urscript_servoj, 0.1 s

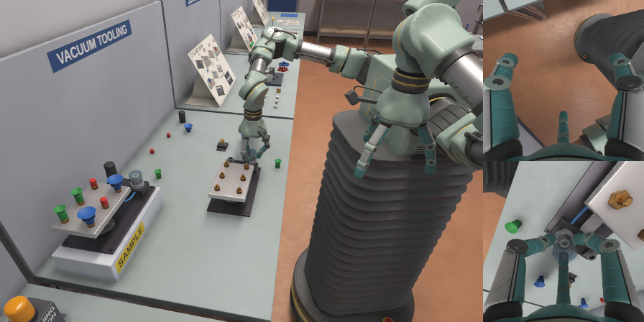R joints 104 24 -112 102 -106 85 -122, 484 -90 86, 0 0 -100, 99 -14 0, 31, tips 0 -22 146, 21 13 146, -20 12 146. L joints 134 69 -85 127 -110 152 -84, 268 327 345, 0 0 -100, 0 -100 0, 142, tips 0 82 147, 71 -41 147, -71 -41 147. Torso joints 373. Base. Camera 611 817 700, -8 -81 -57, -100 10 1
servoj([1.8068, 0.4143, -1.9514, 1.7755, -1.8423, 1.4883, -2.1333]) # right
rq_move(199) # right
set_thumb([0.000, -0.022, 0.146]) # right
set_index([0.021, 0.013, 0.146]) # right
set_middle([-0.020, 0.012, 0.146]) # right
servoj([2.3363, 1.1973, -1.4846, 2.2151, -1.9198, 2.6485, -1.4737]) # left
rq_move(0) # left
set_thumb([0.000, 0.082, 0.147]) # left
set_index([0.071, -0.041, 0.147]) # left
set_middle([-0.071, -0.041, 0.147]) # left
set_torso([0.373])
set_base([0.000, 0.000, 0.0000])

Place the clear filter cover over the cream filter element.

servoj([1.8017, 0.4095, -1.9752, 1.7745, -1.8389, 1.4579, -2.3383]) # right
rq_move(226) # right
set_thumb([0.000, -0.011, 0.141]) # right
set_index([0.006, 0.005, 0.139]) # right
set_middle([-0.005, 0.003, 0.138]) # right
set_base([0.000, 0.000, 0.0004])
